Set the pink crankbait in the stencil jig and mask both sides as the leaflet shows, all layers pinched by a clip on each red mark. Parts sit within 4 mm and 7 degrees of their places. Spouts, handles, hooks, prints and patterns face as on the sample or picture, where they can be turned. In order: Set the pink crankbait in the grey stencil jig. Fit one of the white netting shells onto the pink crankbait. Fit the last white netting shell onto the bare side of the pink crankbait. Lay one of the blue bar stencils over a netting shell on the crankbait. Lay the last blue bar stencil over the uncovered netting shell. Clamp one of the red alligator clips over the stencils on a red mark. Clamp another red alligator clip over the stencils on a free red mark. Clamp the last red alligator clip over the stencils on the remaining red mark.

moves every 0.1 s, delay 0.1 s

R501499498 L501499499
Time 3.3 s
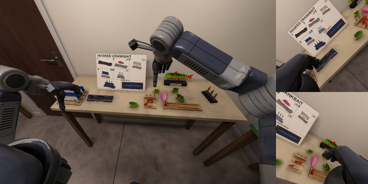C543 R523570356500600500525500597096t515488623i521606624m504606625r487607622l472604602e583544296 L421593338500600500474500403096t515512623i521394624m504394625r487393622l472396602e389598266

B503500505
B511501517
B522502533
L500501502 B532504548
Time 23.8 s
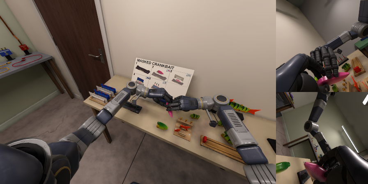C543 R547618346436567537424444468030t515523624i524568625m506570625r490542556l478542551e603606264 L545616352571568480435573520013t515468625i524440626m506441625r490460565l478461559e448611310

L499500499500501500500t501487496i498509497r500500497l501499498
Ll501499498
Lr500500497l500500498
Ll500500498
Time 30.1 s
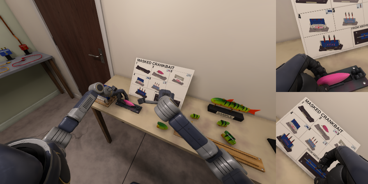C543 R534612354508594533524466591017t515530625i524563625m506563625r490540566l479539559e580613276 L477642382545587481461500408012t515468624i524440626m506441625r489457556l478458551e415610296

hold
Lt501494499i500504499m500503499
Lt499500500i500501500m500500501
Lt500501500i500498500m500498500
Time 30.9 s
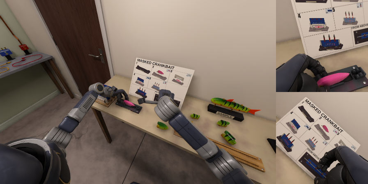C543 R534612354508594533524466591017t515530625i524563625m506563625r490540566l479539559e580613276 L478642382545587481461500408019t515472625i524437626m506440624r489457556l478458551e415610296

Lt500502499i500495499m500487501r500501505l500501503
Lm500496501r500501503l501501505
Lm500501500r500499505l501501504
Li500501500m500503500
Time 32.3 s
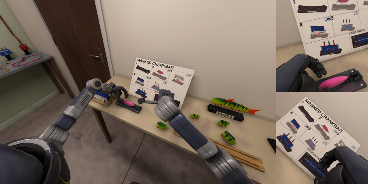C543 R534611354508594533524466591017t515530625i524563625m506563625r490540566l479539559e580613276 L476632381543588482458502409030t515476624i524431625m506430625r490460566l479461560e412607297

L464476476517520507500
L462477475518521506500e481497478
L462478475519521504500
L462479475519521503500
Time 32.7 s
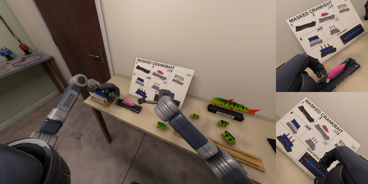C543 R534611354508594533524466591017t515530625i524563625m506563625r490540566l479539559e580613276 L461621372531595495434518427030t515476624i524431625m506430625r490460566l479461560e404606289

L465481477518519501500
L470483480515516499500
L479488486510512499500
L491495494
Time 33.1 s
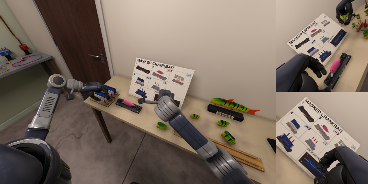C543 R534612354508594533524466591017t515530625i524563625m506563625r490540566l479539559e580614276 L445613363530595513417533455030t515476624i524431625m506430625r490460566l479461560e400607280

hold
hold
hold
hold
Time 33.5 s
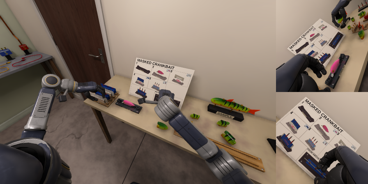C543 R534612354508594533524466591017t515530625i524563625m506563625r490540566l479539559e580613276 L443611362531594515415534460030t515476624i524431625m506430625r490460566l479461560e400607279

hold
R501499498
R501499498
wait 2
B502502504
B508509515
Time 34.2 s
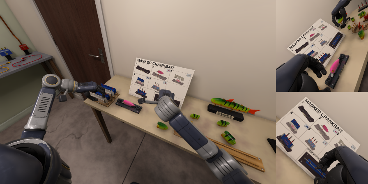C543 R534612353508594533524466591017t515530625i524563625m506563625r490540566l479539559e580614276 L443611362531594514415534460030t515476624i524431625m506430625r490460566l479461560e400607279

B517518530
B525527545
B531534557
B535539565
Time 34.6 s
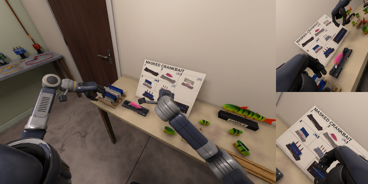C542 R534611354508594534524466591017t515530625i524563625m506563625r490540566l479539559e579614278 L442611363530594515415534460030t515476624i524431625m506430625r490460566l479461560e398607281

B537541568
B536540568
L500498496 B533537563
B528532554
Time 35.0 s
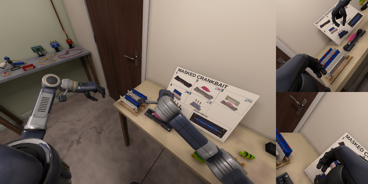C543 R534612353508594533524466591017t515530625i524563625m506563625r490540566l479539559e580613275 L443612362531594514415534460030t515476624i524431625m506430625r490460566l479461560e400607278

B522525542
R503499496500500500500 B515516528
R503499496 B507507513
hold
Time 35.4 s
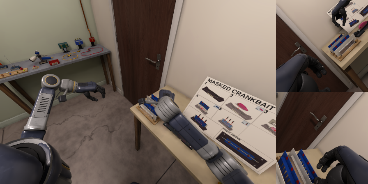C543 R535612352509594533524466591017t515530625i524563625m506563625r490540566l479539559e582613274 L443612361531594514415534460030t515476624i524431625m506430625r490460566l479461560e401607278

hold
hold
hold
R498500502
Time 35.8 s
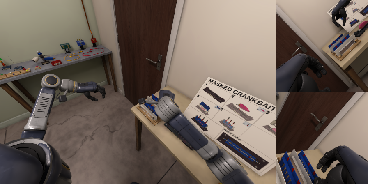C542 R534611353508594533524466591017t515530625i524563625m506563625r490540566l479539559e580614277 L443611362531594515415534460030t515476624i524431625m506430625r490460566l479461560e399607280

hold
hold
hold
hold
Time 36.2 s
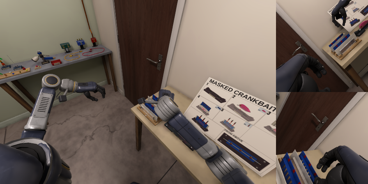C543 R534612353509594533524466591017t515530625i524563625m506563625r490540566l479539559e580613276 L443612362531594514415534460030t515476624i524431625m506430625r490460566l479461560e400607279

R504505512496508502500
R505511524491517503500
R497514524489522505500
R487515517489525506500
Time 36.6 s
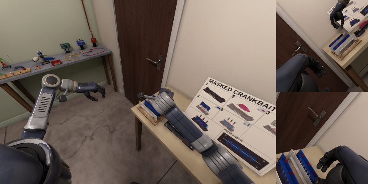C543 R535614359510596525536473589017t515530625i524563625m506563625r490540566l479539559e576610281 L443611362531594515415534460030t515476624i524431625m506430625r490460566l479461560e399607280

R475515507489526508500
R467514499490524508500
R467511493492519507500
R472508490495514505500
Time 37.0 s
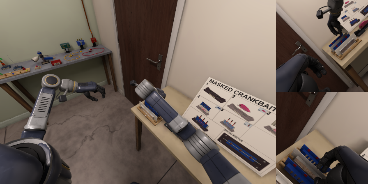C543 R525621362505600505569493572017t515530625i524563625m506563625r490540566l479539559e558602291 L443612362531594515415534460030t515476624i524431625m506430625r490460566l479461560e400607279

R485504492498507503500
hold
hold
R501500499500500500500
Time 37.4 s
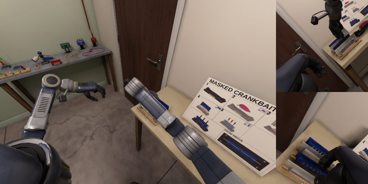C543 R517623359500600500578500563017t515530625i524563625m506563625r490540566l479539559e550600292 L443612362531594515415534460030t515476624i524431625m506430625r490460566l479461560e400607279

hold
R500499499
hold
hold
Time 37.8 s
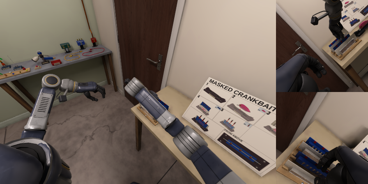C543 R517624360500600500578500563017t515530625i524563625m506563625r490540566l479539559e550600292 L443612362531594514415534460030t515476624i524431625m506430625r490460566l479461560e400607279

R502499499
hold
hold
hold
R501503499
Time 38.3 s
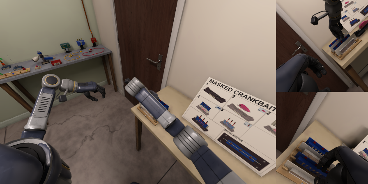C543 R517624360500600500578500563017t515530625i524563625m506563625r490540566l479539559e550600292 L443612362531594515415534460030t515476624i524431625m506430625r490460566l479461560e400607279

R501507500e503500500
R502513500
R502515500
R501515499
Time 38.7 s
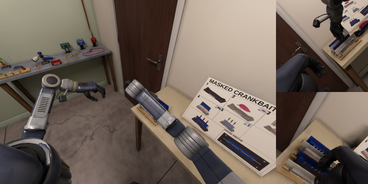C543 R518628360500600500578500563017t515530625i524563625m506563625r490540566l479539559e551601292 L443611362531594514415534460030t515476624i524431625m506430625r490460566l479461560e400607279

R501512498
R501508498
R501504499
R501502499
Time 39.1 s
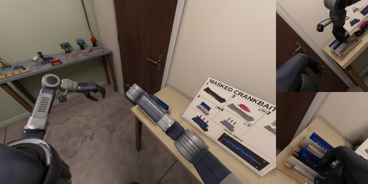C543 R518633360500600500578500563017t515530625i524563625m506563625r490540566l479539559e551603290 L443611362531594515415534460030t515476624i524431625m506430625r490460566l479461560e400607279

hold
hold
Rt500506500i500496500m500496500
Rt500507500i500495500m500495500
Rt500507500i500495500m500495500
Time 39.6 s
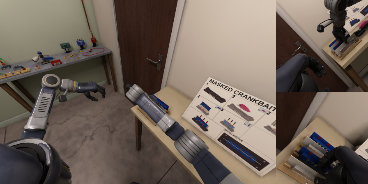C543 R518633360500600500578500563015t515531625i524562626m506562625r490540566l479539559e551604290 L443611362531594515415534460030t515476624i524431625m506430625r490460566l479461560e400607279

Rt500506500i500494500m500495500
Rt500506500i500494500m500495500
Rt500505500i500494500m500495500
Rt500503499i500498500m500499500
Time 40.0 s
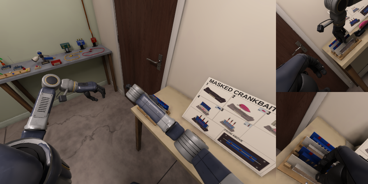C543 R518633360500600500578500563000t515540625i524555626m506555626r490540566l479539559e551604290 L443611362531594515415534460030t515476624i524431625m506430625r490460566l479461560e400607279

Rt500507497i499497498m500498498r500500499l500500499
Rt501511496i499496498m500497498r500500497l501500497
hold
Ri499495498m499496498r500500497l501501497
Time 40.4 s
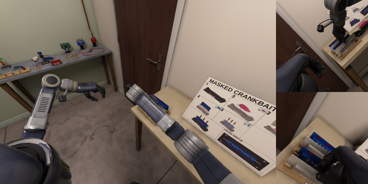C543 R518633360500600500578500563000t515541625i524554626m507554625r490540565l479539558e551604290 L443611362531594515415534460030t515476624i524431625m506430625r490460566l479461560e400607279

Rr500500497
R501496499r500500497l500500498
R501492499r500500497l500500498
R500485499
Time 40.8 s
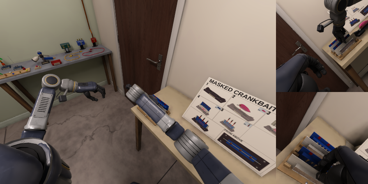C543 R518633360500600500578500563000t515542625i524554625m506554625r490540561l479540555e551603290 L443611362531594515415534460030t515476624i524431625m506430625r490460566l479461560e400607279

R501478498r500501497l500501498
R505468495501499500500
R511463491
R514470488501499500500r500501499l500501498
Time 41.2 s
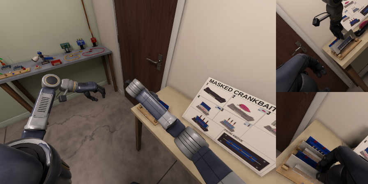C543 R519623359500600501577499563000t515542625i524554625m506554625r490540558l478540553e552601292 L443611362531594514415534460030t515476624i524431625m506430625r490460566l479461560e400607279

R514481487502499500500e494515490
R515486486502499499500e474529478
R517489485502499499500r500501499e470527476
R522488482502499498500e475523476
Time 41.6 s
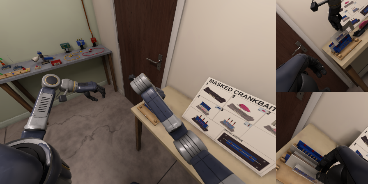C543 R524613355500600503576498565000t515542625i524554625m506554625r490541557l478541551e548606288 L443611362531594514415534460030t515476624i524431625m506430625r490460566l479461560e400607279

R531484475503499498500e479521475
R539484469503499498500e486520476
R542487467503500498500e493518478
R542493467502500498500e499517480
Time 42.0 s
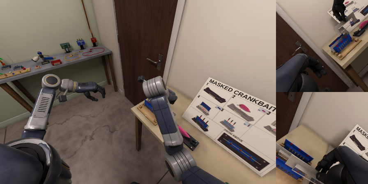C543 R537607345502600507575494566000t515542625i524554625m506554625r490542556l478541551e540616277 L443612362531594514415534460030t515476624i524431625m506430625r490460566l479461560e400607279

R541500468502500497500e501517477
R538510470500501497500e498518472
R535522473498502498500e497518468
R528528480498502498500e503517469
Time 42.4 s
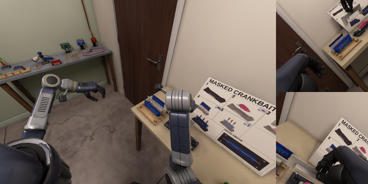C543 R555607332505599510575490565000t515542625i524554625m506554625r490542556l478541551e540623267 L443611362531594514415534460030t515476624i524431625m506430625r490460566l479461560e400607279

R519528487497502498500
R510521493498502499500
R504510497
hold
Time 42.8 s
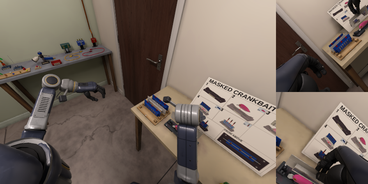C543 R564619326507600506577491563000t515542625i524554625m506554625r490542556l478541551e542630256 L443612362531594514415534460030t515476624i524431625m506430625r490460566l479461560e400607279

hold
hold
hold
R501505499498501502500
R501511499497501504500
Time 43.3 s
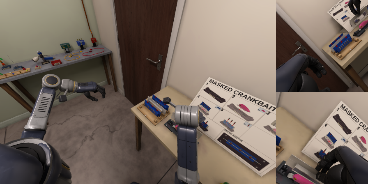C543 R564619326507600506577490563000t515542625i524554625m506554625r490542556l478541551e542630255 L443612362531594515415534460030t515476624i524431625m506430625r490460566l479461560e400607279

R502515499497501504500
R502517499
R502515499i498494498r499501500
R501513499
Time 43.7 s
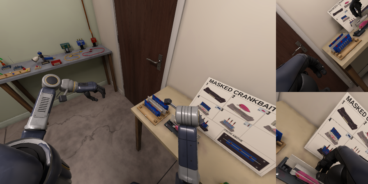C543 R564625326503600502578497562000t515542625i524554625m506554625r490542556l478541551e543631253 L443612362531594514415534460030t515476624i524431625m506430625r490460566l479461560e400607279

R500511499
R501510499
R502509498
R501506499
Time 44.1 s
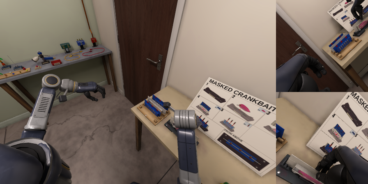C543 R565631326503600502578497562000t515541625i524553626m506554625r490543556l478541551e545632250 L443612362531594515415534460030t515476624i524431625m506430625r490460566l479461560e400607279

hold
hold
hold
hold
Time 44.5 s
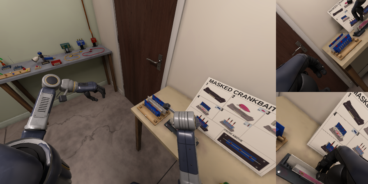C543 R564632326503600502578497562000t515541625i524553626m506554625r490543556l478541551e545633248 L443612362531594515415534460030t515476624i524431625m506430625r490460566l479461560e400607279

Rt500507498i499496498m500498499
Rt500502499i500499499m500499499
Rt500499500i500501500m500501500
Rt500498500i500502500m500502500
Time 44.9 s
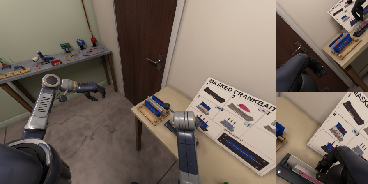C543 R564632326503600502578496562000t515541625i524554625m506555625r490543556l478541551e545633248 L443612362531594515415534460030t515476624i524431625m506430625r490460566l479461560e400607279

Rt500497500i500503500m500503500
Rt500496500i500504500m500504500
Rt500491500i500508500m500508500r500499502l500499503
Rm500505500r500498506
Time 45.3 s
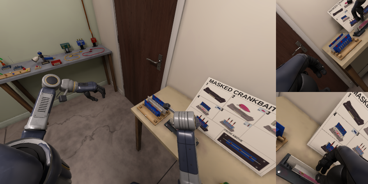C543 R564632326503600502578496562006t515537625i524558625m506559625r490543556l478541551e545633248 L443612362531594515415534460030t515476624i524431625m506430625r490460566l479461560e400607279

Ri500504500r500499504l501498506
Rl501499503
Rr500500502
Rl500500502
Rr500500502
Rr500500502
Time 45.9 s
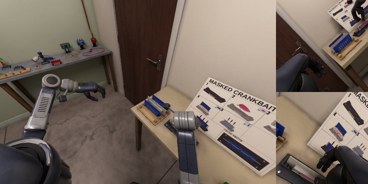C543 R564632326503600502578496562018t515530625i524563625m506563625r490541563l478539557e545633248 L443612362531594515415534460030t515476624i524431625m506430625r490460566l479461560e400607279

Rr500500502l501500502
R501498499r500500502
R501488499
R502478501r500499501
R506477512
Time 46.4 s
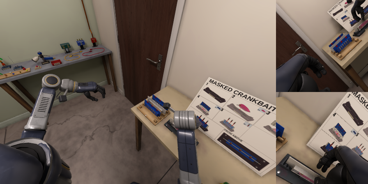C543 R565630326503600502578496562018t515530625i524563625m506563625r490541565l479539559e544632250 L443612362531594515415534460030t515476624i524431625m506430625r490460566l479461560e400607279

R510481524
R514489536
R516497544
R512500547500500501500
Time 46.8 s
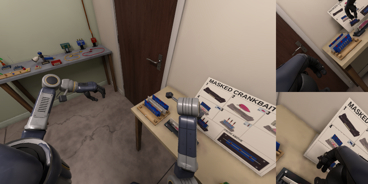C543 R568622336503600502578497562018t515530625i524563625m506563625r490540566l479539559e542626263 L443612362531594515415534460030t515476624i524431625m506430625r490460566l479461560e400607279

R505501548
R496501547
R487501545500499500500
R476501540
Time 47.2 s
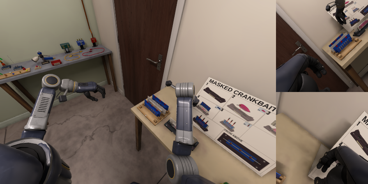C543 R570623357502600501578498562018t515530625i524563625m506563625r490540566l479539559e542617276 L443612362531594515415534460030t515476624i524431625m506430625r490460566l479461560e400607279

R466501533
R458501523501500501500
R454500514
R451500504500499501500
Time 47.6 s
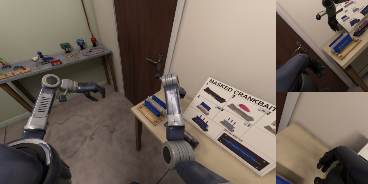C543 R556623372501600500578499563018t515530625i524563625m506563625r490540566l479539559e537607284 L443612362531594515415534460030t515476624i524431625m506430625r490460566l479461560e400607279

R453500498
R462500496
R474500496
R488500497
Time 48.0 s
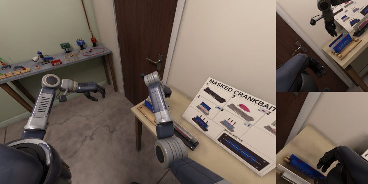C543 R537624373501600500578499563018t515530625i524563625m506563625r490540566l479539559e530604285 L443612362531594515415534460030t515476624i524431625m506430625r490460566l479461560e400607279

R497500498
hold
hold
R501505499
